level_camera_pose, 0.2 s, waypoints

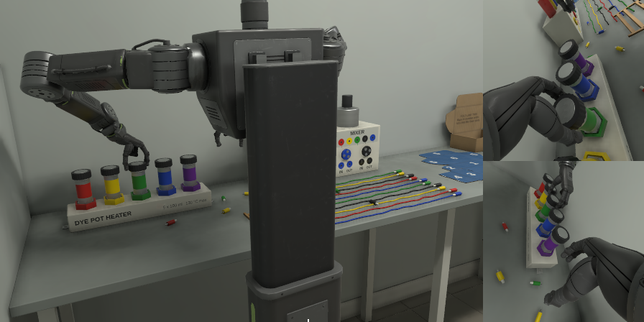R -52 305 1337, 0 100 0, -96 0 27, 66, tips 12 0 105, 20 79 105, 6 79 105, -9 34 56, -18 33 50. L -367 352 1283, -1 100 -1, -65 -1 -76, 63, tips 12 -1 104, 20 -77 106, 5 -77 106, -8 -34 50, -18 -34 44. Base. Camera 528, -1 27 96, 100 4 0
R487576584500600500404500527066t500500500i500500500m500500500r500500500l500500500 L408588571499600499435499424063t500500500i500500500m500500500r500500500l500500500 B500500500

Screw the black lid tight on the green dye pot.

R487576585500600500404500527066t499500500r500500499l499500499 L409588571500600500463500407063t500499500r500500502l501501504
